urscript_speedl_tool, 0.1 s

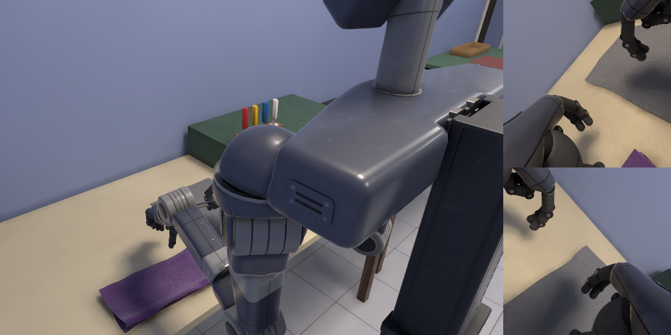R -64 688 970, -10 99 12, -87 -15 48, 52, tips 15 13 124, 23 80 125, 6 80 125, -10 40 66, -22 39 60. L -198 691 848, -11 99 10, 42 14 -90, 52, tips 15 -13 124, 24 -80 125, 7 -81 125, -10 -40 66, -21 -39 59. Base. Camera 1538, 2 49 87, 100 -4 0

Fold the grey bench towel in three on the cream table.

speedl(in_tool([-0.217, 0.105, 0.023, 0.26, 0.03, -0.04]), a=5) # right
rq_move(117) # right
set_thumb([0.000, 0.000, 0.000]) # right
set_index([0.000, 0.000, 0.000]) # right
set_middle([0.000, 0.000, 0.000]) # right
set_ring([0.000, 0.000, 0.000]) # right
set_little([0.000, 0.000, 0.000]) # right
speedl(in_tool([0.127, -0.202, 0.019, -0.22, 0.05, -0.02]), a=5) # left
rq_move(116) # left
set_thumb([0.000, 0.000, 0.000]) # left
set_index([0.000, 0.000, 0.000]) # left
set_middle([0.000, 0.000, 0.000]) # left
set_ring([0.000, 0.000, 0.000]) # left
set_little([0.000, 0.000, 0.000]) # left
set_base([0.000, 0.000, 0.00])
